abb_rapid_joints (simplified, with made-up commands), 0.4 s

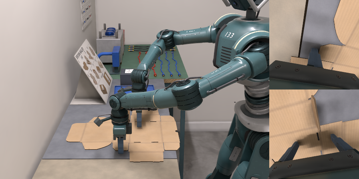R joints 82 21 -108 84 -96 68 -115, 478 -74 22, 1 1 -100, 2 -100 -1, 105. L joints 73 30 -93 69 -100 74 -139, 546 199 12, 0 0 -100, 1 -100 0, 0. Torso joints 476. Base. Camera 448 1487 727, 3 -94 -34, -100 -3 -2
T_ROB_R: MoveAbsJ [81.7,20.7,-108.0,83.9,-96.1,67.9,-115.3], v10, fine, tool0;
T_ROB_R: g_MoveTo 105.5;
T_ROB_L: MoveAbsJ [72.6,30.5,-92.8,68.8,-100.1,73.9,-139.1], v10, fine, tool0;
T_ROB_L: g_MoveTo 0.0;
Set_torso [475.6];
Set_base [0.0,0.0,0.0];

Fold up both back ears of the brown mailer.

T_ROB_R: MoveAbsJ [80.0,19.9,-108.5,81.7,-96.9,66.6,-116.1], v30, fine, tool0;
T_ROB_L: MoveAbsJ [72.5,30.1,-92.8,68.0,-100.1,73.8,-139.4], v10, fine, tool0;
